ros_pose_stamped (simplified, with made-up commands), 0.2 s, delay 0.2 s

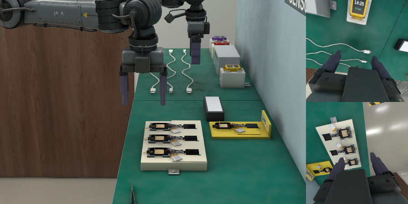R 305 -368 131, 0 -1 -100, -100 1 0, 80. L 451 104 109, 0 0 -100, 0 -100 0, 94. Base. Camera 366 -1435 521, -3 94 -35, 100 3 -1
right_pose: {position: {x: 0.3050, y: -0.3685, z: 0.1309}, orientation: {x: 0.705, y: -0.709, z: 0.001, w: 0.004}}
right_gripper: {position: 0.0796}
left_pose: {position: {x: 0.4512, y: 0.1043, z: 0.1089}, orientation: {x: -1.000, y: 0.000, z: 0.000, w: 0.000}}
left_gripper: {position: 0.0940}
base: {forward: 0.0000, left: 0.0000, turn_left: 0.000}

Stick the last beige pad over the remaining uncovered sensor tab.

right_pose: {position: {x: 0.3041, y: -0.3662, z: 0.1323}, orientation: {x: 0.705, y: -0.709, z: -0.002, w: 0.001}}
left_pose: {position: {x: 0.4513, y: 0.1041, z: 0.1089}, orientation: {x: -1.000, y: 0.000, z: 0.000, w: 0.000}}
base: {forward: -0.0002, left: -0.0002, turn_left: 0.000}
